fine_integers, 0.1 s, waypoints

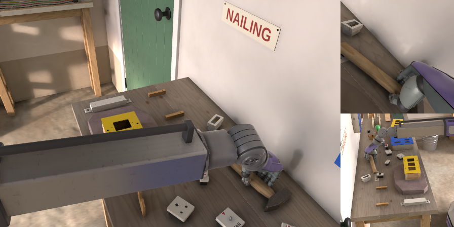R 934 -91 15, 0 0 -100, 99 16 0, 24, tips 15 27 122, 22 65 123, 4 65 123, -13 67 119, -28 63 108. Base. Camera 502 -407 601, 37 69 -62, 89 -45 3
93362,-9146,1495,-20317,-23948,-15,2356,1523,2691,12184,2187,6545,12288,385,6549,12319,-1285,6733,11930,-2785,6272,10774,0,0,0

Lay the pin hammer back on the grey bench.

92891,-10260,1480,-21494,-22919,42,904,1754,5802,10882,2012,4871,11771,471,5457,11901,-1255,6307,11828,-2774,6329,10774,-20,-88,1
